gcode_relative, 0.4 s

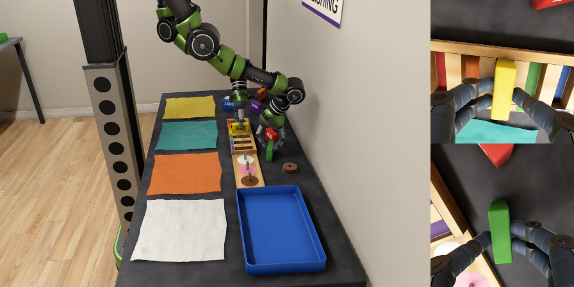R 496 -243 51, 0 0 -100, 96 -29 0, 17, tips 0 -18 145, 12 16 146, -12 16 146. L 398 -74 64, 0 0 -100, 2 -100 0, 17, tips 0 18 145, 12 -16 147, -12 -17 146. Base. Camera 274 -1376 737, 1 86 -50, 100 -4 -5

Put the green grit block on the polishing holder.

T1 G91 G1 X0.0 Y0.0 Z0.0 A0.0 B0.0 C0.0 S2.3
T2 G91 G1 X-0.2 Y0.2 Z-2.2 A0.0 B0.0 C0.0 S2.1
